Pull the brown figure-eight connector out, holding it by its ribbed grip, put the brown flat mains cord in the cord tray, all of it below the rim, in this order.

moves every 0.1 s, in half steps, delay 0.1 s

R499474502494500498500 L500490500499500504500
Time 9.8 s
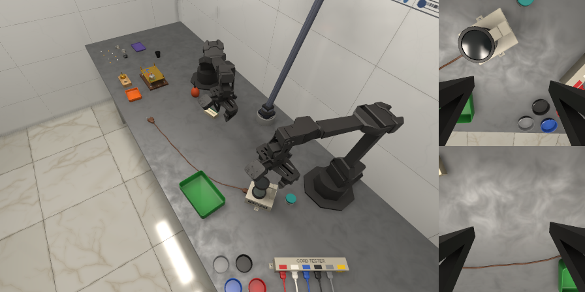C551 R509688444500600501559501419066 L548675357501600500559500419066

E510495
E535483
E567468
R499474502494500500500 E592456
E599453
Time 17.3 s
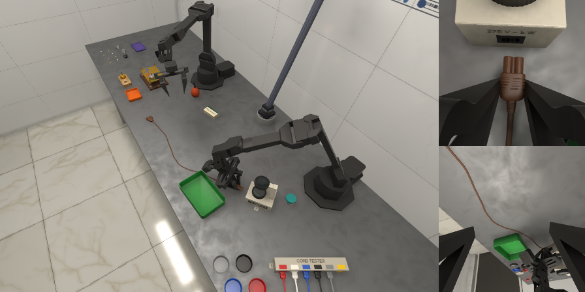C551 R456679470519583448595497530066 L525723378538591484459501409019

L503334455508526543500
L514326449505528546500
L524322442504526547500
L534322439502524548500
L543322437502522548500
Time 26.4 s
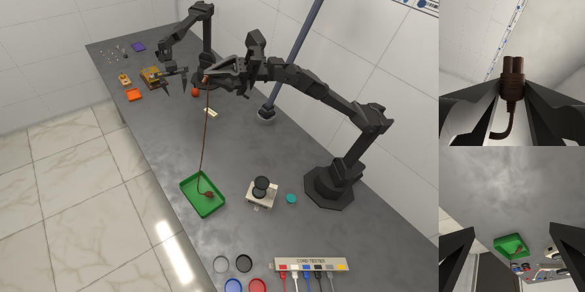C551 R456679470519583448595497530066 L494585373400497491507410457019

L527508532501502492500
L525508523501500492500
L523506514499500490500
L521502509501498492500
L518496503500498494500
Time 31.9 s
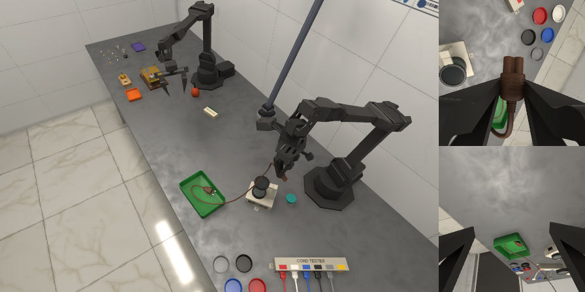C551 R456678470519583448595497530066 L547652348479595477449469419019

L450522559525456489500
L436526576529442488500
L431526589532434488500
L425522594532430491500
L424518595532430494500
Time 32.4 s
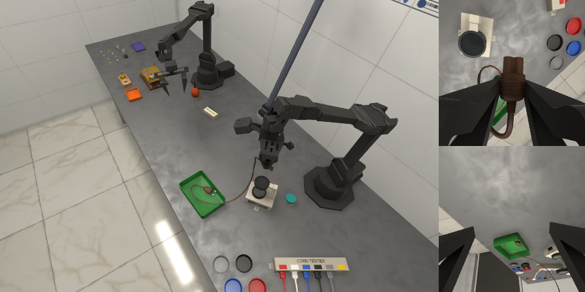C551 R456678470519583448595497530066 L535658364495600492490492401019

L419516596528430499500
L417514593527430503500
L414512590525430508500
L412512584525430510500
L406510578522430513500
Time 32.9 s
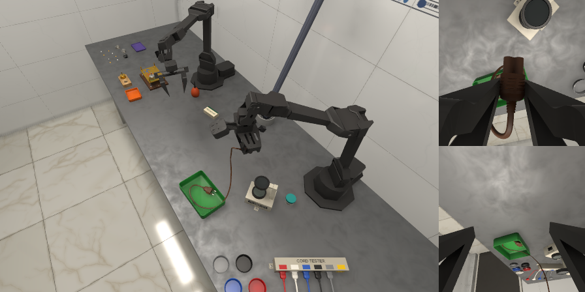C551 R456678470519583448595497530066 L519662381494600508540509409019

L402510574522430516500
L400510568520432520500
L399512563521432521500
L399510558520436523500
L401508554519438526500
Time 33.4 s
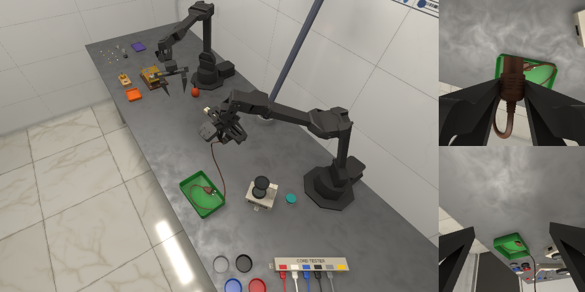C551 R456678470519583448595497530066 L501667393479597514576526440019

L406506550518444527500
L410504546518448530500
L419502538516454528500
L431500533515462527500
L446498526511472522500
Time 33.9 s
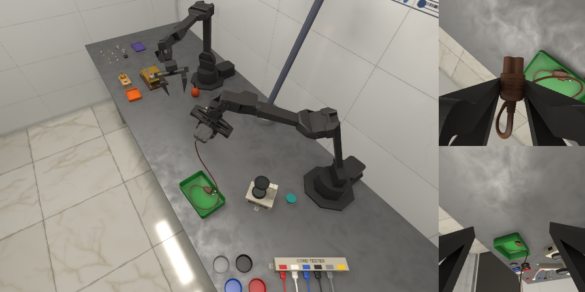C551 R456678470519583448595497530066 L486670400460591514586542470019

L460496518507480518500
L476498512
L488496508502494506500
hold
hold
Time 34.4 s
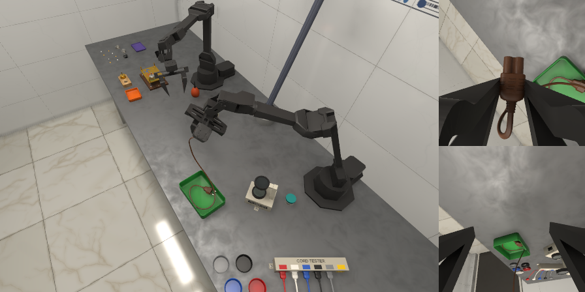C551 R456678470519583448595497530066 L481671402454588513585548480019

hold
L499498498501494502500
L499504490504486499500
L500516479506476495500
L501528467511466491500
L502540456512456487500
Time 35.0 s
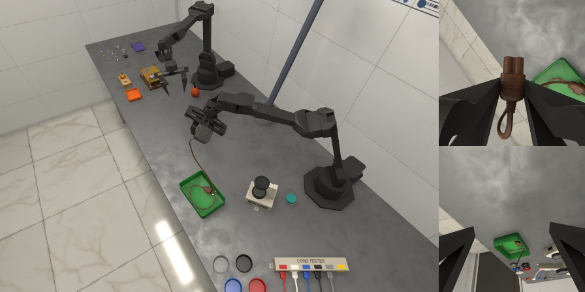C551 R456678470519583448595497530066 L481673400455589511588546490019

L505550451515448484500
L508558451517444483500
L511564451518444481500
L514568451520446483500
L516572452521448485500
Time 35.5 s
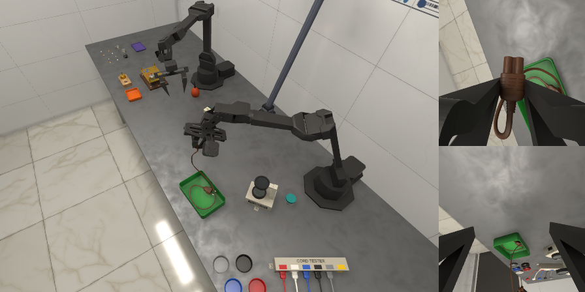C551 R456678470519583448595497530066 L483685392463593507590533528019

L518572450524450488500
L519570452523450490500
L522564452524452495500
L522558452524454498500
L522552452524458503500
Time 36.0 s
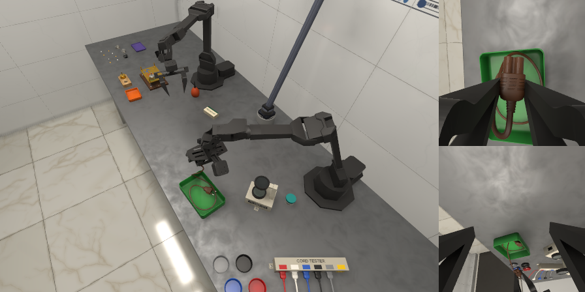C551 R456678470519583448595497530066 L487703383470595511578518561019

L521548450522458507500
L519550449522460510500
L517552449520462511500
L511550448519466513500
L505550451516470513500
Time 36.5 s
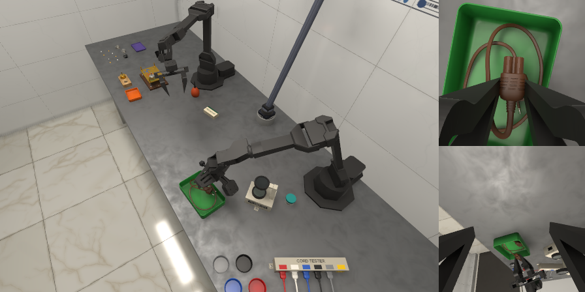C551 R456678470519583448595497530066 L491719375467593516561508579019

L496546453513474512500
L492544457512478511500
L484538461509482511500
L478528466506486510500
L478516471505490509500
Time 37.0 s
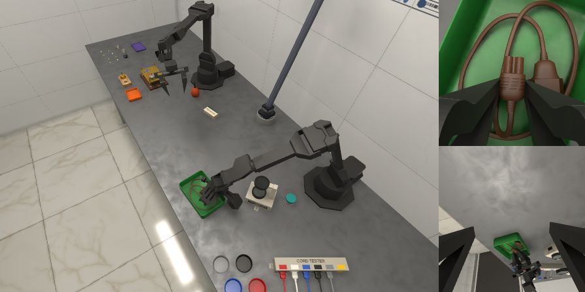C551 R456678470519583448595497530066 L490728367458589518548504588019

L479508479504492507500
hold
hold
hold
hold
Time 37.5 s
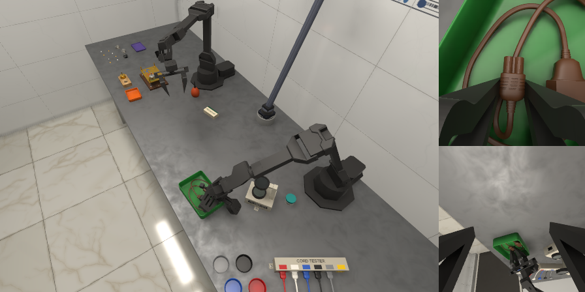C551 R456678470519583448595497530066 L488731364456588519544503590019

L489490491
hold
L489492491
L489490491498500504510
L490474488498498507504
L490454488497498508506
L491428489498500510500
L492400488496500511506
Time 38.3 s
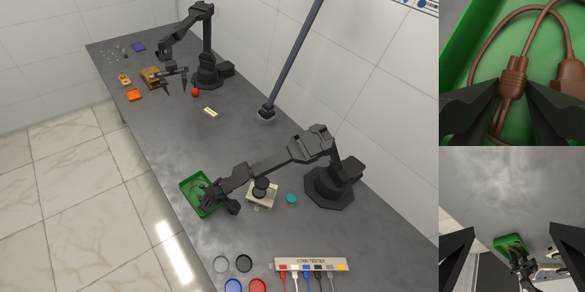C551 R456678470519583448595497530066 L488731363456588519544503590027

L493368492
L492340499496500514507
L494324508496502511500
L496316517497502508511
L497308524498504507500
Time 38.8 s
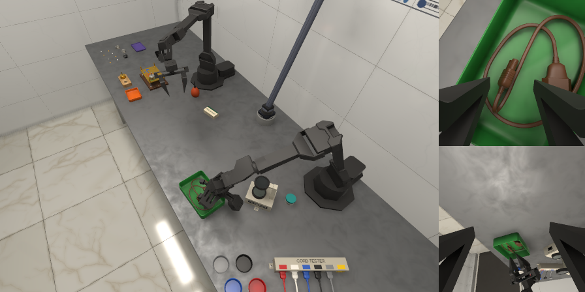C551 R456678470519583448595497530066 L489713364458589519544502590047

L496304530498504504509
L499312530498504504500
L502326530498504504503
L502356524
L503384519498502507500
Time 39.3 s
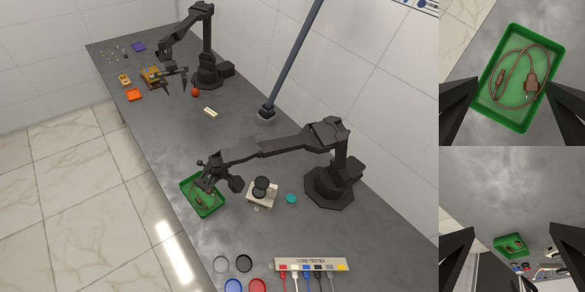C551 R456678470519583448595497530066 L489691368462590520546499589059

L502410511498502510500
hold
L501442504
hold
hold
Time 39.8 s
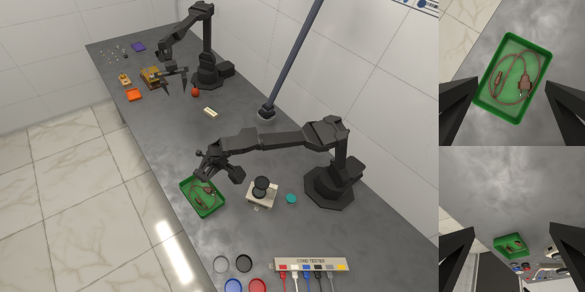C551 R456678470519583448595497530066 L489684370463591521546499589059

hold
hold
hold
hold
hold
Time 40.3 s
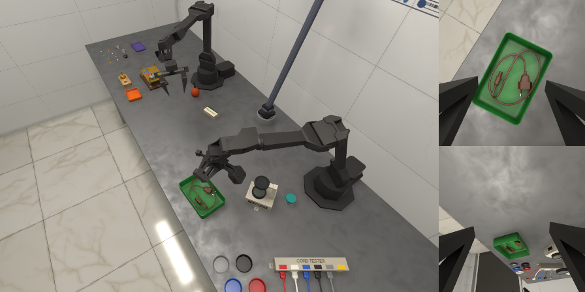C551 R456678470519583448595497530066 L489684370463591521547499589059

hold
hold
hold
hold
hold
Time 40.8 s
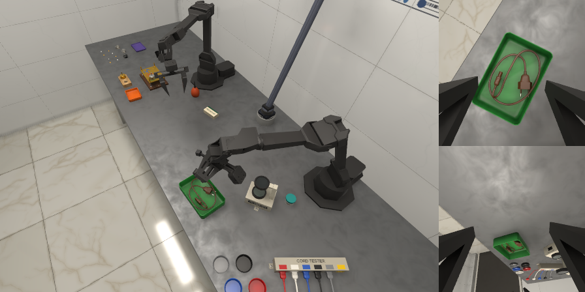C551 R456678470519583448595497530066 L489684370463591521547499589059

done
